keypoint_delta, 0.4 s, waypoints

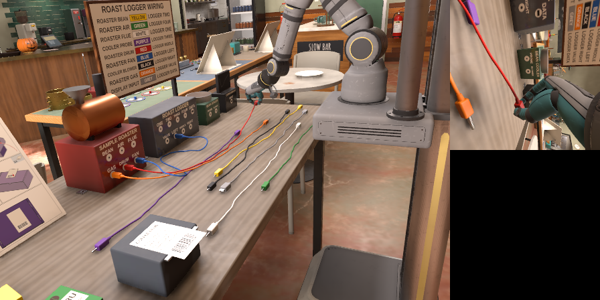R 94 367 1400, 14 81 57, -95 -5 30, 3, tips 13 27 104, 13 49 106, 6 36 58. Base. Camera 448, -3 37 93, 100 8 0

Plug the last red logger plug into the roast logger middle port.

R491505443434492521442488507t500509497i501491497m500500497 B500500500
